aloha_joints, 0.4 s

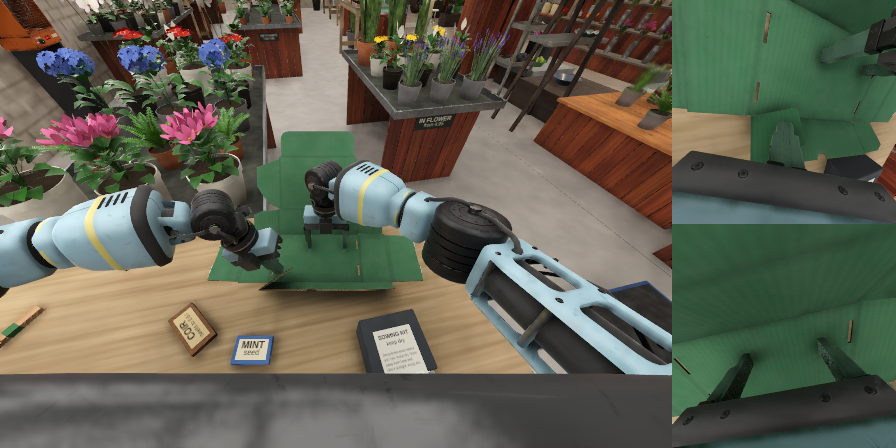R joints 95 -6 -87 43 -97 87 -131, 545 26 16, -18 0 -98, 0 -100 0, 90. L joints 97 48 -91 113 -96 63 -117, 438 142 64, 1 -35 -94, 0 -94 35, 0. Torso joints 441. Base. Head 0 50. Camera 170 -1 549, 64 0 -76, 0 -100 0
[1.687, 0.841, -1.595, 1.971, -1.678, 1.105, -2.035, 0.00, 1.661, -0.110, -1.525, 0.744, -1.701, 1.519, -2.290, 0.82, 0.441, 0.000, 0.000, 0.000, 0.001, 0.871]

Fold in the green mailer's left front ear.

[1.743, 0.887, -1.583, 1.803, -1.619, 1.245, -2.239, 0.00, 1.650, -0.116, -1.528, 0.726, -1.699, 1.513, -2.304, 0.82, 0.441, 0.000, 0.000, 0.000, 0.001, 0.871]
